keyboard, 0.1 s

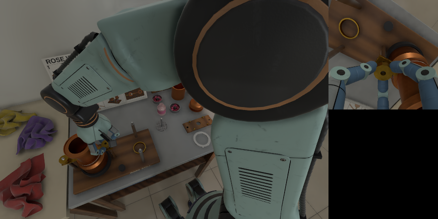R -210 479 231, 0 100 1, -93 0 -37, 23, tips 0 -20 147, 17 10 146, -16 9 147. Base. Camera 627, 0 78 63, 100 0 0

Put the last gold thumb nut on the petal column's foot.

> f2 x15
